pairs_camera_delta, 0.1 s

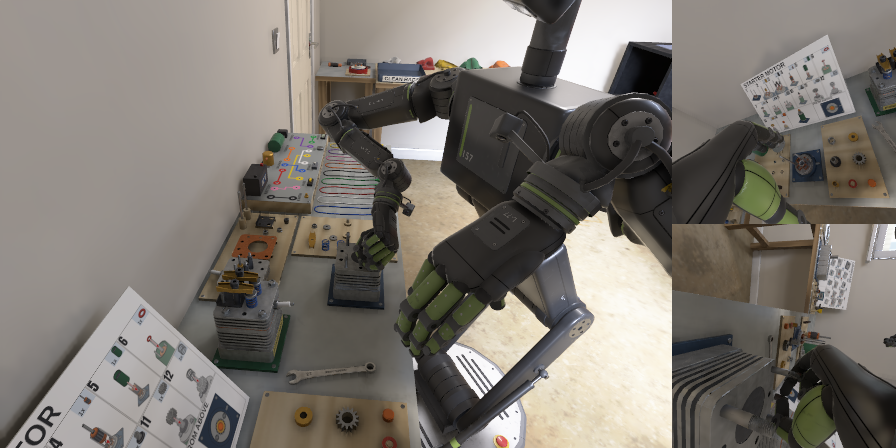R 51 89 850, -71 69 9, 44 55 -71, 0, tips 18 35 107, 19 53 108, 7 45 63, -10 42 56, -22 42 51. L 127 97 418, -2 82 56, 94 -18 29, 96, tips 15 12 123, 21 -106 124, 4 -106 125, -13 -107 122, -28 -104 102. Base. Camera 652, 2 -83 -56

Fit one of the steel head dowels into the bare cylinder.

R: position x=+0 y=+0 z=+1 rotation rx=-2.7 ry=-3.0 rz=+4.7 thumb thumb_x=+0 thumb_y=+5 thumb_z=-3 index index_x=+1 index_y=-4 index_z=-3 middle middle_x=+0 middle_y=-1 middle_z=+0 ring ring_x=+0 ring_y=+0 ring_z=+0 little little_x=+0 little_y=+0 little_z=+0 | L: position x=+0 y=+0 z=+0 | base forward=+0 left=+0 turn_left=+0.0
